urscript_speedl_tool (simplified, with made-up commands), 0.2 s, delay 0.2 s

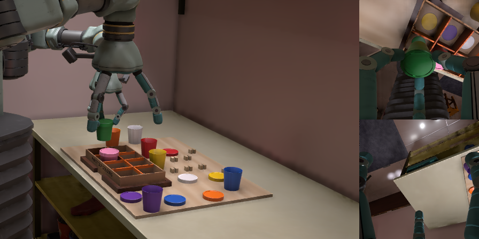R -108 286 1120, 0 100 0, 42 0 91, 142, tips 0 -82 147, 71 41 147, -71 41 147. L -197 453 1719, 1 100 1, 100 0 -9, 49, tips 0 30 145, 29 -16 145, -29 -17 146. Base. Camera 598, 1 25 97, 100 -6 0

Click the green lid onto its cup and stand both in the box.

right: speedl(in_tool([-0.001, 0.003, 0.001, 0.00, 0.00, 0.00]), a=5)
right: rq_move(0)
right: set_thumb([0.000, 0.000, 0.000])
right: set_index([0.000, 0.000, 0.000])
right: set_middle([0.000, 0.000, 0.000])
left: speedl(in_tool([0.000, 0.001, 0.101, 0.00, 0.00, 0.00]), a=5)
left: rq_move(194)
left: set_thumb([0.000, 0.000, 0.000])
left: set_index([0.000, 0.000, 0.000])
left: set_middle([0.000, 0.000, 0.000])
set_base([0.000, 0.000, 0.00])
